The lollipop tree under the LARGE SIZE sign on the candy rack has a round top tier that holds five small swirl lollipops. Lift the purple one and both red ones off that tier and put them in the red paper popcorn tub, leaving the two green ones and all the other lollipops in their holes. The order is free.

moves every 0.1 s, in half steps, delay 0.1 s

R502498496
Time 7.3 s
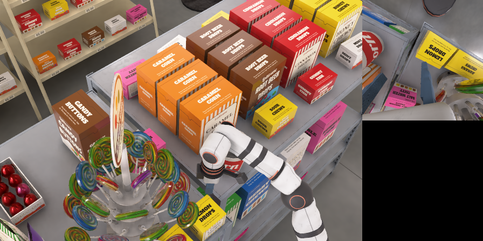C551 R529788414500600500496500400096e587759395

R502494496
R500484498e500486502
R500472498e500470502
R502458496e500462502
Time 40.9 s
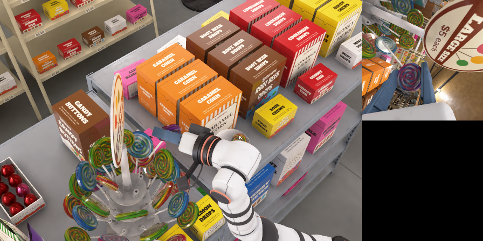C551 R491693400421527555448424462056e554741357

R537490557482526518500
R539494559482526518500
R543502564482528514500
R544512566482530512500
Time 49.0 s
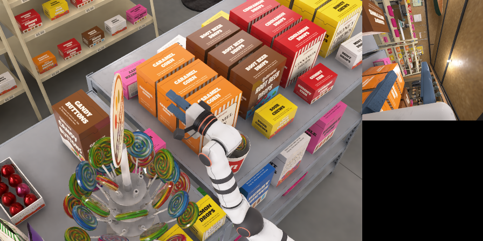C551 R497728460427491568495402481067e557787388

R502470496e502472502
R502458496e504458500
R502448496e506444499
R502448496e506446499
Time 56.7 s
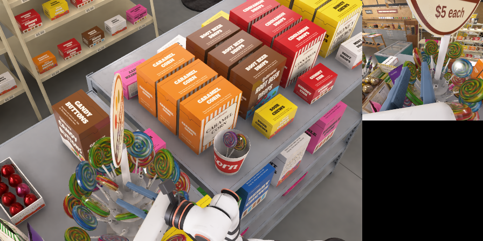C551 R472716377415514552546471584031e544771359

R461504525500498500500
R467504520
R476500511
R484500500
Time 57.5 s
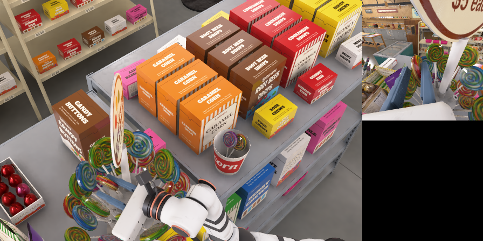C551 R462718381415514551546471584031e545767362

hold
R502498496502500500477
hold
R503498494500500500500
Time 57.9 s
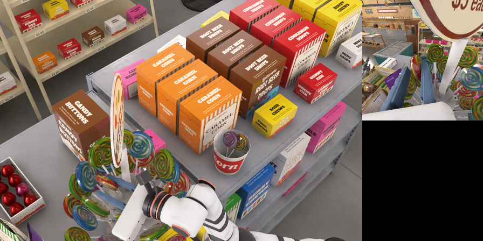C551 R462718381415513551546470584029e545767362

hold
hold
hold
R504496497500500500495
R503486494500500500504
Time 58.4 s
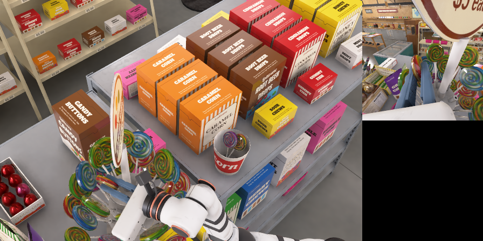C551 R462718381415514551546471584013e545767362

R499472492
R498458486
R498452480
R504452470502496502500
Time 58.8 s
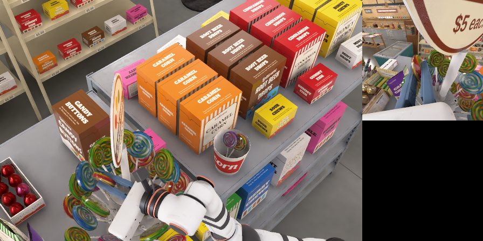C551 R461711379415514551546471584013e547760361

R511456459502492502500
R527454443504488497500
R548450433507484491500
R571448442508486485500
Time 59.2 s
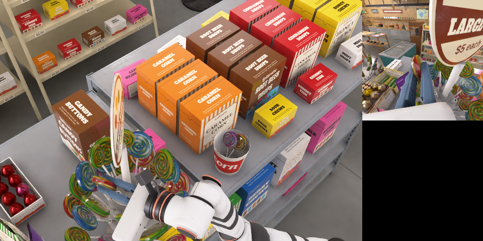C551 R466700368412515544538467586013e552748357

R585452462506488483500
R593458497500496484500
R591466533492504485500
R581474560485510490500
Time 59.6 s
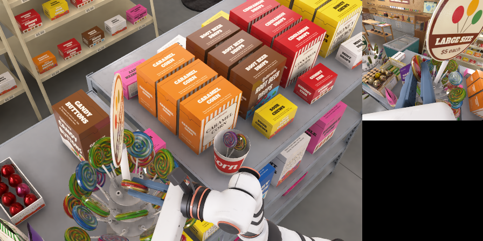C551 R485691366412525540530462588013e557739358

R573480577481516494500
R566486587480518496500
R562488590482518498500
R559490592482518502500
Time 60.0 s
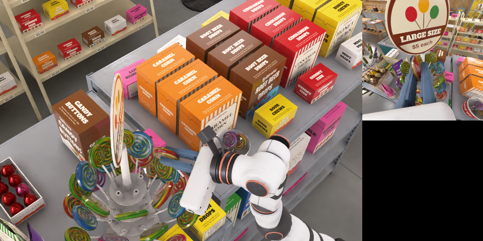C551 R500687385418534546539474588013e563734366

R557494592482518502500
R555498591484518502500
R553500591485518504500
R553502591487516505500
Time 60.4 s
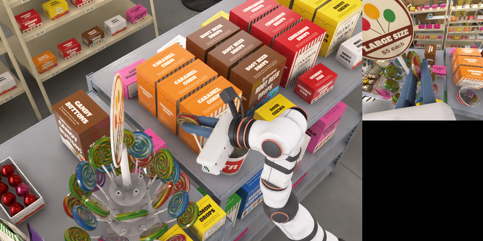C551 R512687406423538552551486585013e568732376

R555504591490516503500
R558508590490516503500
R558510588489516505500
R558510588491516505500
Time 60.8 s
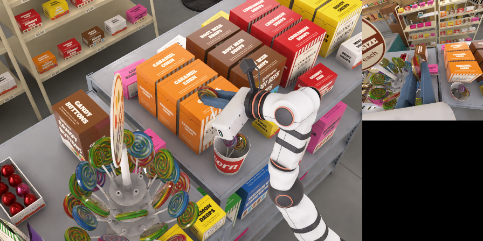C551 R524689427428541557560495580013e573732385

R558512588493514505500
R560516586493514505500
R560518584495514505500
R559516580497514506500
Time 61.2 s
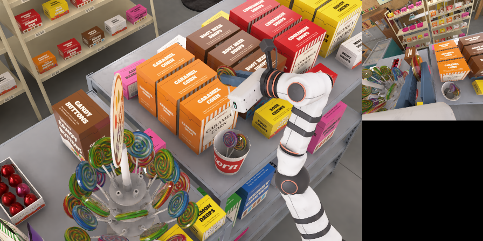C551 R537692447433541562568502573013e578735394

R556516573498514504500
R547514558498512504500
R535510541500508504500
R518504518
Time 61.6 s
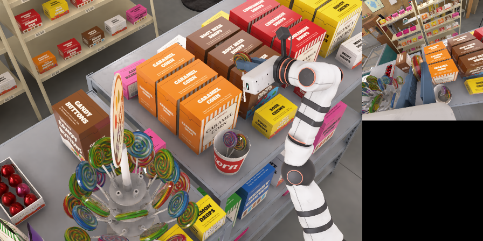C551 R548696462437540566574506567013e583737400

hold
R499500494500502500500
hold
hold
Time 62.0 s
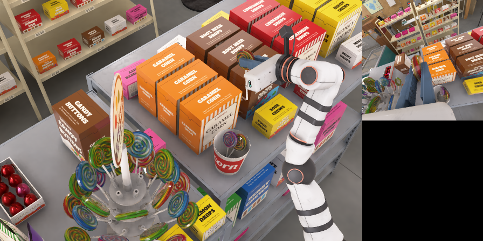C551 R548696462438540567575506566013e583737400

hold
hold
hold
R498498496
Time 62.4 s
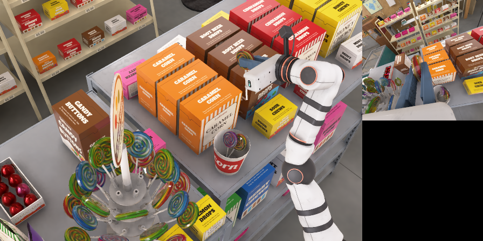C551 R548696463438540567575506566013e583737400

hold
hold
R500500496
hold
R500502498
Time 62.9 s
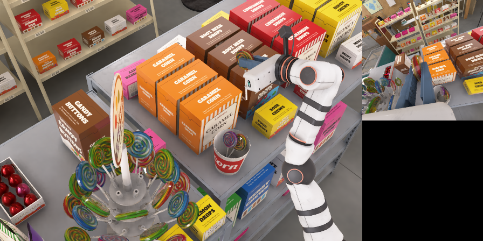C551 R548696462438540567575506566013e583737400

R500506496e504506500
R500512496e504512498
R500518496e504518500
R500524496e502526500
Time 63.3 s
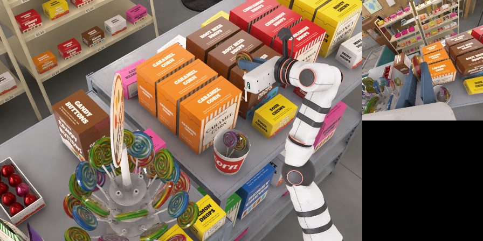C551 R548699463438540567575506566013e583740400

R500532496e502534500
R500538496e502540502
R500544496e498546504
R500550496e495552507
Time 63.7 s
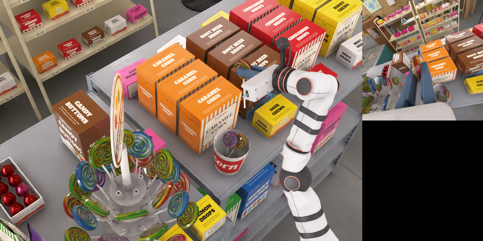C551 R548706462438540567575506566013e583746400

R500550498e497552508
R500542498e502542502
R500540496e502540502
R501538494e500542502
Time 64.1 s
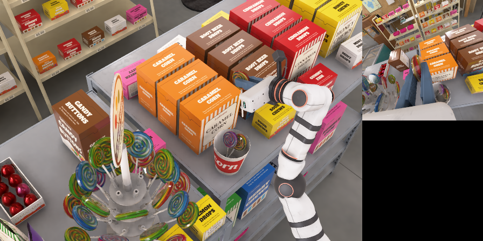C551 R548718463438540567575506566013e582759401

R500536496e502538500
R500538496e502538500
R500538496e504538500
R500538496e502540500
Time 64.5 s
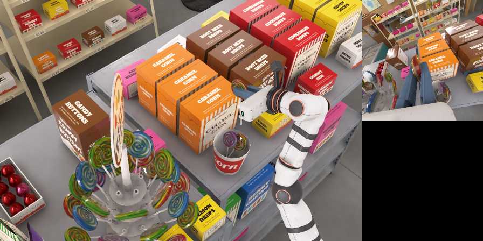C551 R548725462438540567575506566013e582766402

R500538496e502538500
R500540496e502542502
R500540496e502540502
R500538498e504538500
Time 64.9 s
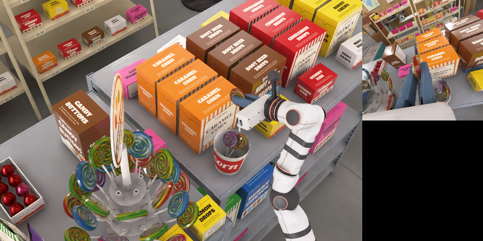C551 R548735462438540567575506566013e582777401

R500540498e502542502
R500540496e500542502
R500538496e502540500
R500538496e504538500
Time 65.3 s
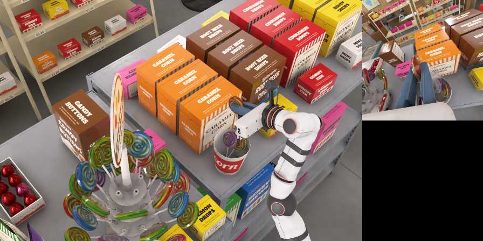C551 R548744463438540567575506566013e582786402

R500536496e504538500
R500536496e502538500
R500536496e502538500
R500540496e502542502
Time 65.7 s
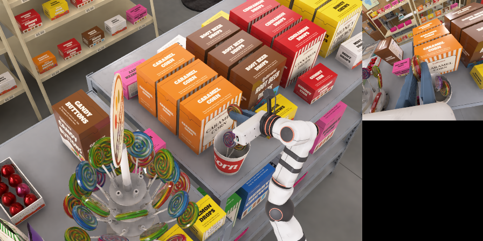C551 R548753462438540567575506566013e582794401

R500540498e502540500
R500540498e502540502
R500538496e502538500
R500540496e500542502
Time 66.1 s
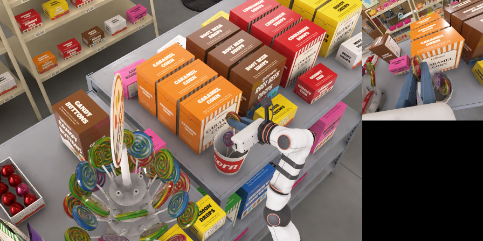C551 R548762463438540567575506566013e582803401

R500538496e502540502
R500538498e502538500
R502540496e502540502
R502540496e500542502
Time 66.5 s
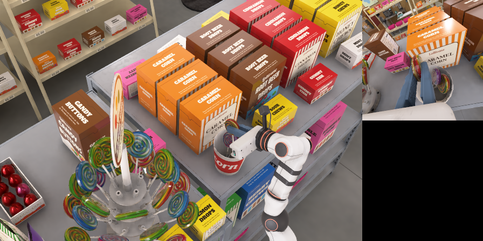C551 R548770463438540567575506566013e582810401

R500536498e502538500
R500536498e502536500
R500536496e502538500
R500538496e502540500
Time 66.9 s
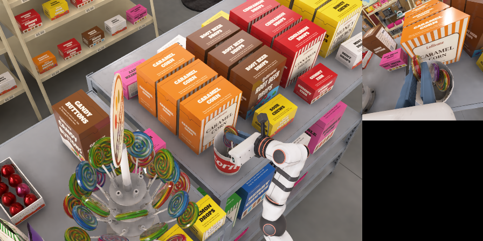C551 R548779463438540567575506566013e582821401

R500538496e502538500
R500534498e504534498
R500528498e509528495
R500522496e509522495
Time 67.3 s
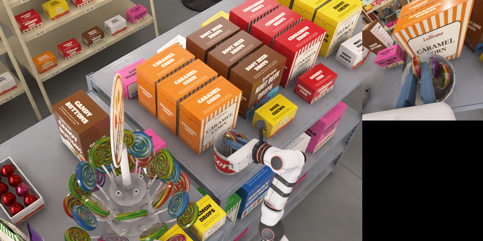C551 R548787463438540567575506566013e583828401

R500516496e504516498
R500508496e502510500
hold
hold
